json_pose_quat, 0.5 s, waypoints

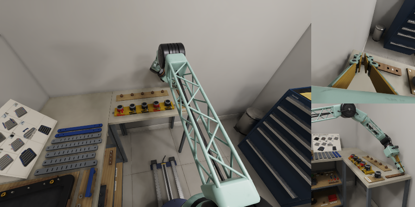R 1099 -214 45, 12 -70 -71, -99 -17 0, 9. Base. Camera 62 196 780, 72 -13 -68, -17 -99 0
{"arm": {"position": [1.099, -0.214, 0.045], "rotation": [0.247, 0.707, -0.594, 0.293], "gripper": 0.009}, "base": [0.000, 0.000, 0.000]}

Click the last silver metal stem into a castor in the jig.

{"arm": {"position": [1.090, -0.201, 0.106], "rotation": [0.235, 0.701, -0.606, 0.295], "gripper": 0.000}}
